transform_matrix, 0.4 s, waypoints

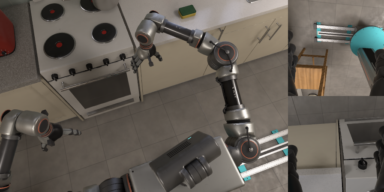R 614 -56 994, 0 0 -100, 0 100 0, 126, tips 0 -75 145, 23 74 147, 0 74 147, -23 74 147. L 363 427 1019, 0 0 -100, 0 -100 0, 126, tips 0 76 145, 23 -74 147, 0 -74 147, -23 -74 147. Base. Camera 49 124 1913, 39 -10 -91, -33 -94 -3
right matrix: -1.000 0.000 0.000 0.614 0.000 1.000 -0.003 -0.056 0.000 -0.003 -1.000 0.994; gripper: 0.126; thumb: 0.000 -0.075 0.145; index: 0.023 0.074 0.147; middle: 0.000 0.074 0.147; ring: -0.023 0.074 0.147
left matrix: 1.000 0.000 0.000 0.363 0.000 -1.000 -0.003 0.427 0.000 0.003 -1.000 1.019; gripper: 0.126; thumb: 0.000 0.076 0.145; index: 0.023 -0.074 0.147; middle: 0.000 -0.074 0.147; ring: -0.023 -0.074 0.147
base: 0.000 0.000 0.000

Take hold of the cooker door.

right matrix: -1.000 0.000 0.000 0.614 0.000 1.000 0.000 -0.059 0.000 0.000 -1.000 0.993
left matrix: 1.000 0.000 0.000 0.363 0.000 -1.000 0.000 0.424 0.000 0.000 -1.000 1.020
base: -0.001 -0.067 -0.002
